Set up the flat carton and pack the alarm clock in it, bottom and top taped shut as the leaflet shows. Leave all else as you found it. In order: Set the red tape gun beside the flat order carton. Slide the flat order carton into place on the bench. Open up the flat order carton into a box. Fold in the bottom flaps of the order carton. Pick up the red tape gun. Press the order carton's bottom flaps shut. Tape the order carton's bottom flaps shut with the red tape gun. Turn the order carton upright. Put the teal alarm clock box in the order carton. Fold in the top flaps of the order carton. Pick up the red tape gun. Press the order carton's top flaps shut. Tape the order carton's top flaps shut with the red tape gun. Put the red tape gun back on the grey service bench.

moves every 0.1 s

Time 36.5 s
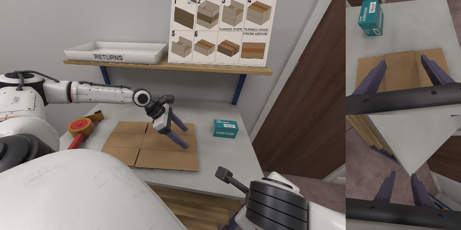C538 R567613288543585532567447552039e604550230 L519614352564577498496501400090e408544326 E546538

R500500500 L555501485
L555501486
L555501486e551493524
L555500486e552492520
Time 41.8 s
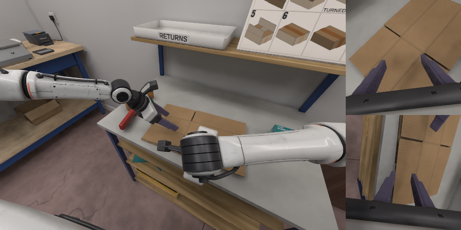C543 R530610312521585549533447578039e591548280 L503612356558577526542499409090e401536304 E516543

E450509
hold
hold
hold
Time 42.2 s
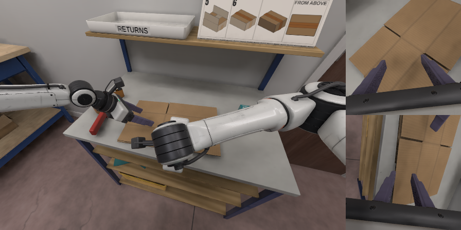C546 R510609316509585552514447583039e577547299 L474611352551577539562499421090e386535279 E503546

hold
hold
hold
R497514502500499500500 L521506510
R494526503 L542513519500499500500
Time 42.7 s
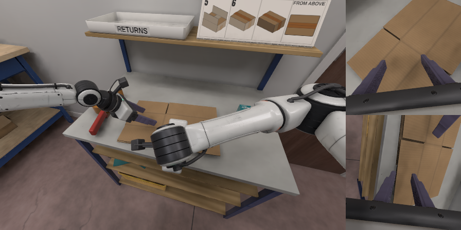C545 R509611317509585553514447583039e577548299 L477612354551577539562499421090e389535282 E503546

R497520503 L549518522
R499507501500499501500 L544516520e541506530
L527509512501499500500e525505517
L509503505e508503505
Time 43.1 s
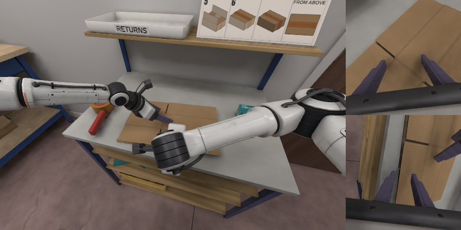C546 R508616317508585553513447584039e576551298 L494619361550577540563499422090e404539294 E503546

Le500500500
hold
R500500500
L500503500
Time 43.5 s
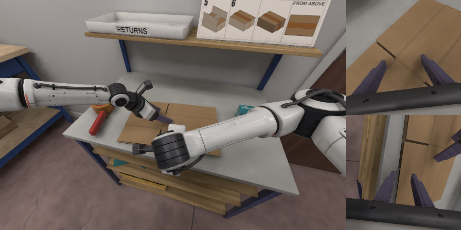C546 R508617317508585553513447584039e576551298 L494619362550577540563499422090e404539294 E503546

L500505500
L500506500
L500505500
L500505500
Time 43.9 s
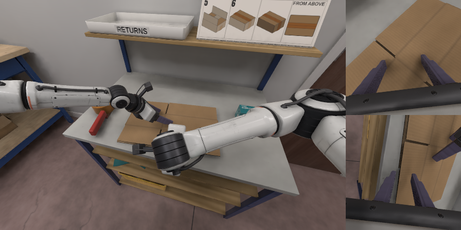C545 R508617317508585553513447584039e576551299 L494621362550576540563499422090e404540294 E503546

L500508500
L500500500500500500500
hold
hold
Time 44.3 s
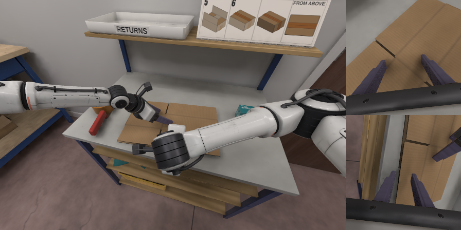C546 R508617317508585553513447584039e576551298 L494621362551576540563499422090e404540294 E503546

hold
hold
hold
R500505502 L501505500
R501511503 L501510500499500501500
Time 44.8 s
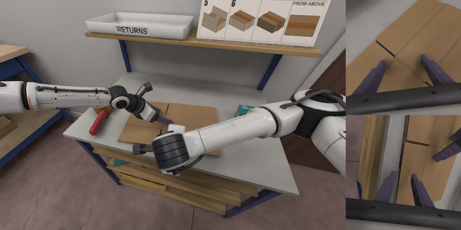C545 R508618318508585553513447584039e576551299 L494621362551576540563499422089e404541294 E503546

R501514503 L501514500499500501500
R501513504 L500517500
R500509503
hold
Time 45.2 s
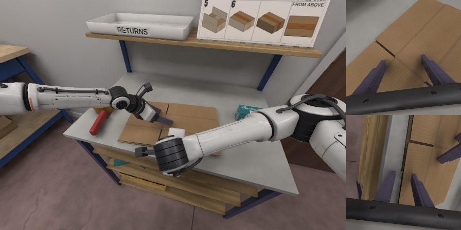C545 R509622319508585553513447584039e576554299 L495622363552575540563499422089e404541295 E503546

hold
L500518500
R501500502
hold
R501501505
R502501509
